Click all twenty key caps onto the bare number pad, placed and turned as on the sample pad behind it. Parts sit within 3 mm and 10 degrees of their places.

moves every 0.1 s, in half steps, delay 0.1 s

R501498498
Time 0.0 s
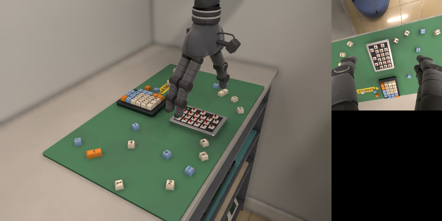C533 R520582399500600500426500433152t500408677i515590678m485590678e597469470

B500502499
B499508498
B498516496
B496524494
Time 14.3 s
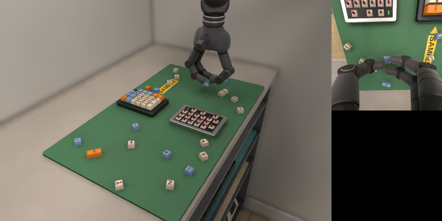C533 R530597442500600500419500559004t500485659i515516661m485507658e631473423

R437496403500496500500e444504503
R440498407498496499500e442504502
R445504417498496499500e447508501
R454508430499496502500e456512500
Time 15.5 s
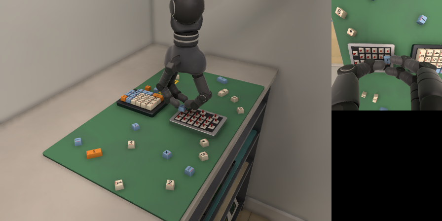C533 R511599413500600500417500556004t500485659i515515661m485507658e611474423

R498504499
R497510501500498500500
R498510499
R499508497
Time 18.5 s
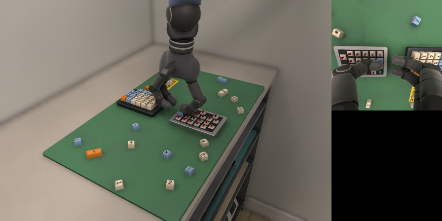C533 R506603414495600504417494555019t500479656i515521660m485520660e609477423

R498510499
R498510499501500503500t500498505
hold
R498508499t500498505
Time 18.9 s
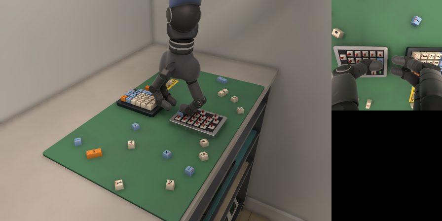C533 R506603414495600503417494555020t500479656i515521660m485520660e609477423

R498494499499500497500t500498505
R492478497496498494500t500498505
R467476485496488494500
R436480470497476495500t500500499e422486487
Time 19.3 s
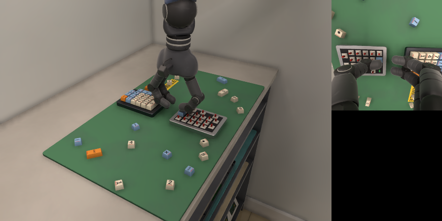C533 R504601414498600501416498554021t500477661i515521660m485520660e607476423

R410490460499468496500t500501497e395488480
R394494452501460498500e386496475
R388498450500458500500e386498469
R385498452502458501500e389500466
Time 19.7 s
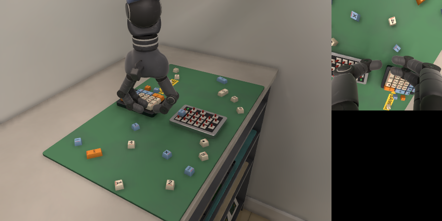C533 R484599405501600500404501529021t500478659i515521660m485520660e587473419

R385496452502458501500e389500459
R388496450499458502500e391500454
R390498451499458502500e395502448
R392500452501458503500e398504445
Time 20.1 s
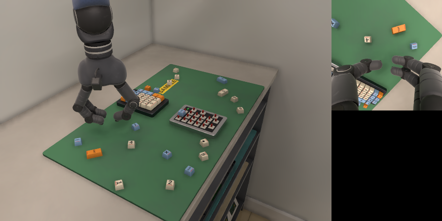C533 R459599395501600499400501497021t500478659i515521660m485520660e562472409

R414508461501468503500
R441514474501478503500
R472510489501488503500
R493502496
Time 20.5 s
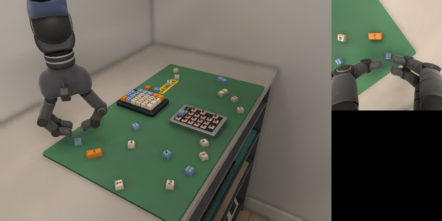C533 R442601388500600500403500475021t500478659i515521660m485520660e543473399

hold
hold
R501514496500502500500
R501530496t500502499i500499500m500498499
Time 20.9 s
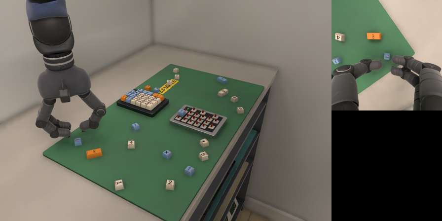C533 R442602388500600500403500474021t500478659i515521660m485520660e543473398

R501530496t500502500i500498500m500498500
R499518496t500502499i500499499m500498499
R499506497t500503499i500498499m500497499
Rt500500499i500499500m500499500
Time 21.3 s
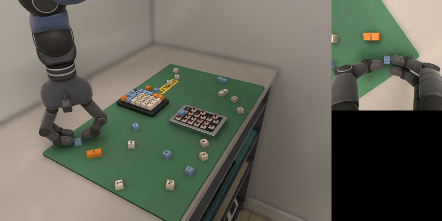C533 R442608388500600500403500475017t500480658i515519659m485519660e542478399

Rt500501500i500498500m500499500
Rt500503501i500496501m500496501
hold
Rt500504501i500496501m500496501
Rt500504500i500495500m500495500
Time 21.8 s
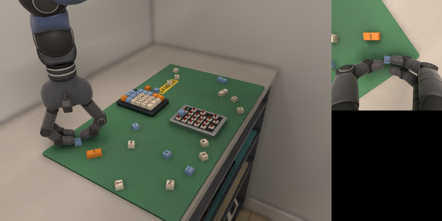C533 R442608388500600500403500475010t500483658i515516660m485515660e542478399

Rt500504500i500498500m500495500
Rt500499500i500500499m500494500
Rt500500499i500498499m500500499
Rt500502498i500496498m500500499
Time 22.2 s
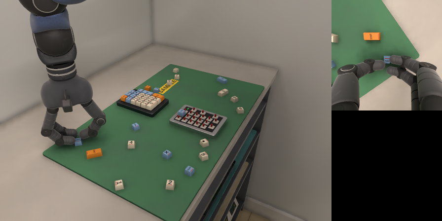C533 R442608388500600500403500475006t500485659i515515661m485510660e542478399

Rt500505497i500495498m500499498
R501496496i500495498
R501488496m500498499
R499476497i500494497e496486494
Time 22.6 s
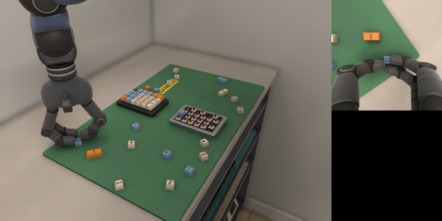C533 R442607388500600500403500475005t500485658i515515661m485508659e542477399

R499454497t500505498i500493497e498474493
R499440497m500499500e506468496
R501458498
hold
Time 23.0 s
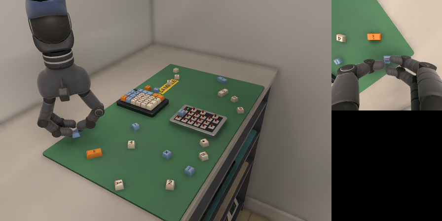C533 R442599387500600500403500475004t500485659i515516661m485508658e543472398

hold
hold
hold
hold
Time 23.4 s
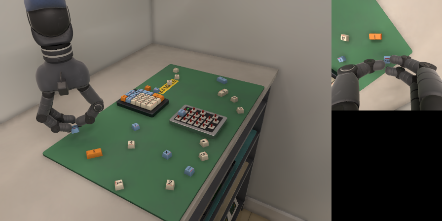C533 R442597388500600500403500475004t500485659i515516661m485507658e544471398

R530496510500492500500
R563496525500482500500
R593498537500474500500i500492496m500499500e573480539
R606498541500468500500e586472539
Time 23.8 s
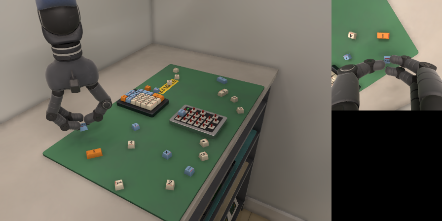C533 R449597390500600500405500469004t500485659i515516661m485507658e550469402

R610496545500466500500e592474539
R610498543501466498500e594478535
R608496544501468498500e593480531
R608498542498468499500e594482527
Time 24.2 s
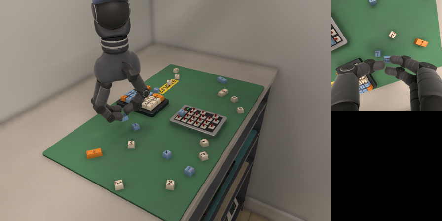C533 R476597402500600501418500443003t500485659i515516661m485506658e576461412

R610496545498468499500e596478521
R608498542501468498500
R595502538501470498500
R579508530501476498500e572512517
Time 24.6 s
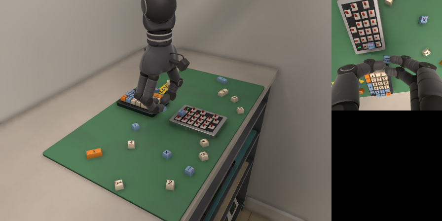C533 R498597411499600500432500426003t500485659i515516661m485506658e593457416

R553508519501484498500e553526518
R528504511501492498500e532526513
R511500504e515518507
hold
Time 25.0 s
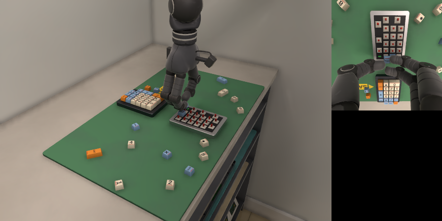C533 R510599417499600500443500418003t500485659i515516661m485506658e606460419

hold
hold
R498504499
R496508501
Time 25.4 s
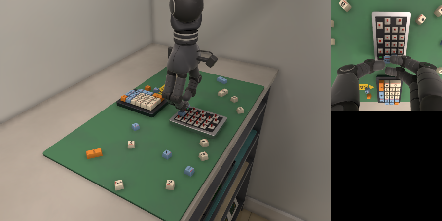C533 R511599417500600500443500418003t500485659i515516661m485506658e607461419

R496510499i500491495
R499508497
R499506497
R499502497t500503499i500493497
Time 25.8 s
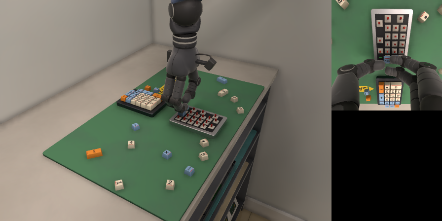C533 R510602417500600500443500418003t500485659i515515661m485506658e606462420

Rt500501499i500498499
Rt500499500i500501500m500501500
Rt500498499i500503500m500503500
Rt500496500i500504500m500504500
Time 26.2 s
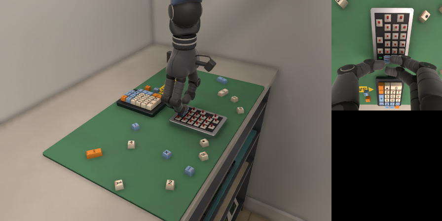C533 R510602417500600500443500418004t500484659i515515661m485506658e605463420

Rt500495500i500505500m500510501
Rt500497500i500502499m500509501
Ri500500499m500508501
Rm500504501
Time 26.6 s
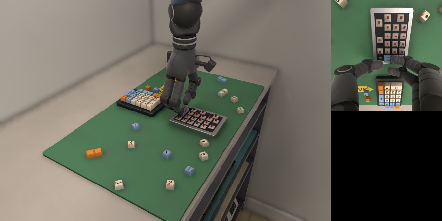C533 R510602417500600500443500418015t500480659i515520661m485514659e605463420

hold
Rt500498500i500501500m500503501
R499490497
R499484497m500502500
hold
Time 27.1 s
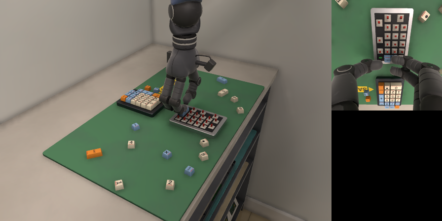C533 R510602417500600500443500418019t500479659i515520660m485520660e605463420

R501494496
hold
hold
R494498479492498504500
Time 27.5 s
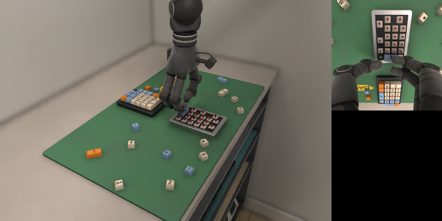C533 R511600417500600500443500418020t500478659i515520660m485520660e606462419

R491500463487498508500
R494506473
R497512491
R497514497e497512503
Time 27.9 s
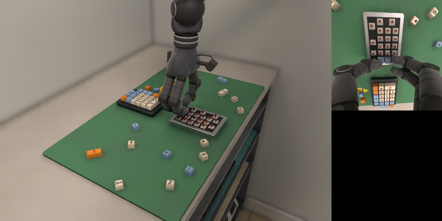C533 R509601412497600495444494418020t500478659i515520660m485520660e609464420

R499514497e497512503
R499512496e499512504
Re501510503
Rt500499503
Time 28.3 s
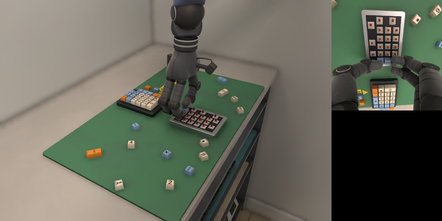C533 R509603413497600495444494418019t500479656i515520660m485520660e608465421

R497508495497500501500t500499504
hold
R497506495t500499505
R498492493503500499500
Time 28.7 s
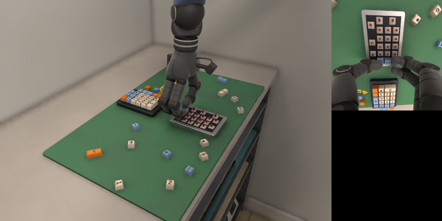C533 R509603413496600495443494418019t500479657i515520660m485520660e608465420

R497478489506500496500
R499476464506500496500t500499502
R500480435506500496500t500500499e477482492
R501488408505502497500t500501498e471486492
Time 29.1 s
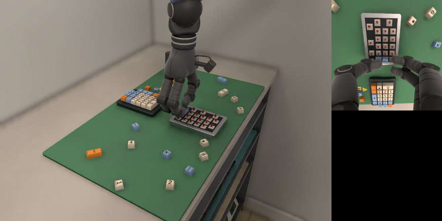C533 R509600407499600499443498418021t500477661i515520660m485520660e604461419

R500494392e470496494
R502498387e470504496
R499498388t500500499e465506497
R501498389e458502493
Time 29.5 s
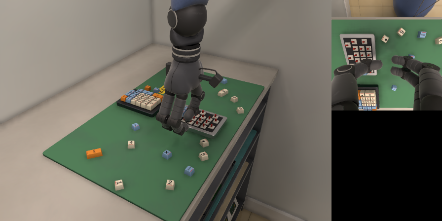C533 R509599387500600501442500418020t500478659i515520660m485520660e599460418

R500500391e454504491
R500506411498502499500e460512495
R500514441
R501512471
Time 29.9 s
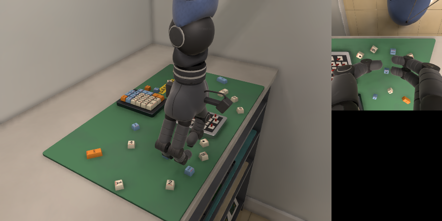C533 R510600365500600501442501419020t500478659i515520660m485520660e588460415

R499504489
hold
hold
R499516497i500499500
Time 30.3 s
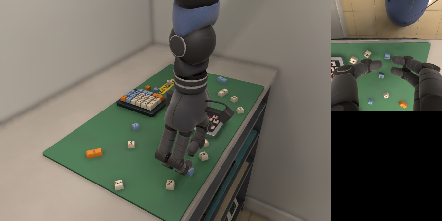C533 R510601362500600500442500419020t500478659i515520660m485520660e586461416

R499534496500498500500t500502499i500498499m500498499
R499532496t500502500i500499500m500498500
R499518497t500502499i500499499
R499506497t500503499i500497499m500498499
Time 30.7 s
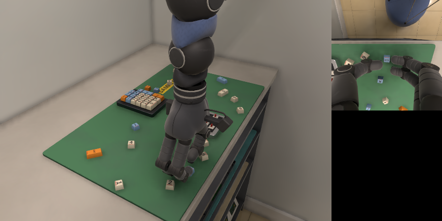C533 R510607361500600500442500418017t500480658i515519660m485519660e584467417

R501500496t500500501i500499500m500499500
Rt500503501i500497501m500496501
Rt500504501i500496501m500496501
Ri500495500m500495500
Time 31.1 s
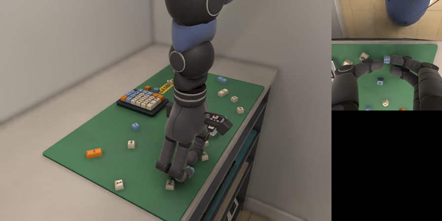C533 R510608361500600500442500418014t500481659i515517660m485517660e584467417

Rt500504500i500495500m500494500
Rt500499500i500499500m500495500
Ri500499499m500495500
Rt500501498i500498498m500500499
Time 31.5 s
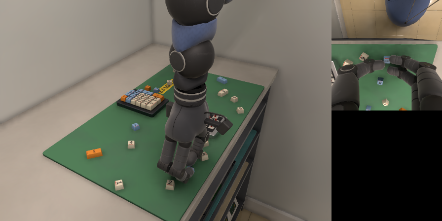C533 R510608361500600500442500418007t500484660i515515661m485511660e584467417

Rt500504498i500497498m500499499
Rt500505497i500495498m500499498
Rt500506498m500498499
R499496497m500498499
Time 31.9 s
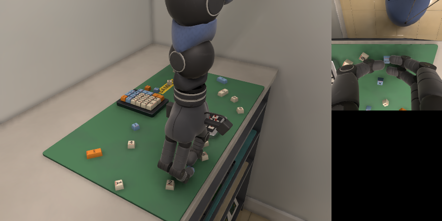C533 R510608361500600500442500418006t500484659i515515661m485509659e584467417

R499488497i500494497
R499476497t500505497i500493496e506482496
R499454497i500492496m500499500e515468494
R499440497e520458492
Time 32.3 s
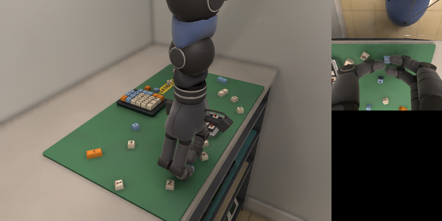C533 R510606361500600500442500418004t500485659i515515661m485508658e585465416

R501458498
hold
R499498497
hold
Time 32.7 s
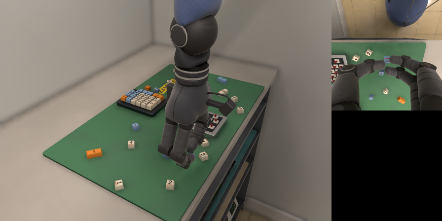C533 R510597361500600500442500418004t500485659i515515661m485507658e587458415

R499498502
R499498529
R499496561
R500496589500498500500
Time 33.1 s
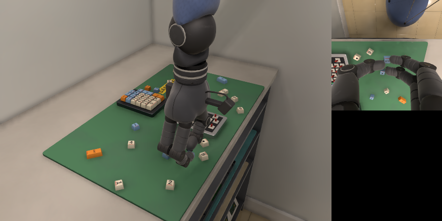C533 R510597364500600500442500418004t500485659i515515661m485507658e589459415

R501498606e549502510
R499498611e544500508
R498498609e535506507
R498504594502498501500e525510506
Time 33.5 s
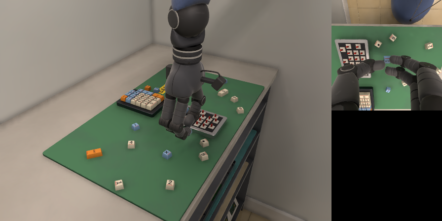C533 R510597387500600499443499418004t500485659i515515661m485507658e599459418

R498508575e515512505
R498506552
R499502529
R499500510
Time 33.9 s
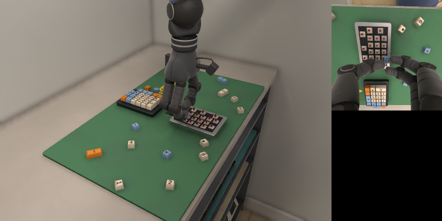C533 R509599405500600499444499417004t500485659i515515661m485507658e604460419

R500498500
hold
hold
R499504496
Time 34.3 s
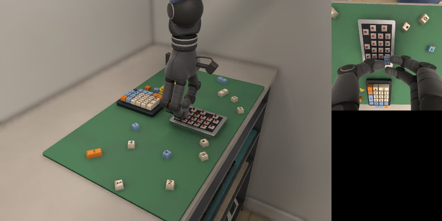C533 R510599406500600500444500417004t500485659i515515661m485507658e604461419

R499510496500502500500
R499510497
R499508497
R499506496
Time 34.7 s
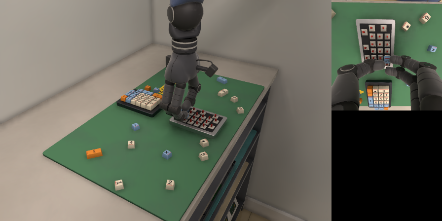C533 R509601406500600500443500418004t500485659i515515661m485507658e604462419

R499502496t500503498i500494497
R499500497t500501499i500498499
Rt500499500i500501500m500501500
Rt500498500i500503500m500503500
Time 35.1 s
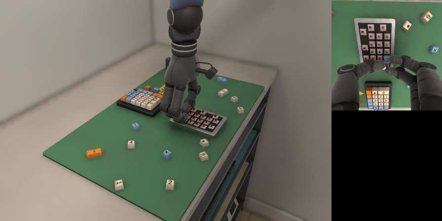C533 R509603406500600500443500418004t500485659i515515661m485507658e604463420

Rt500496500i500505500m500504500
Rt500495500m500510501
Rt500497500i500502499
Ri500500499m500507501
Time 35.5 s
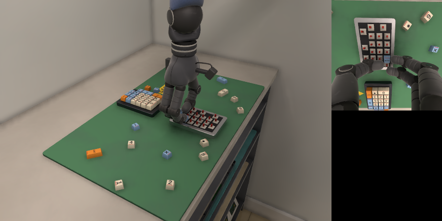C533 R509603406500600500443500418011t500481659i515519661m485511659e604463420

hold
hold
R499496497t500498500i500501500m500503501
R499490497
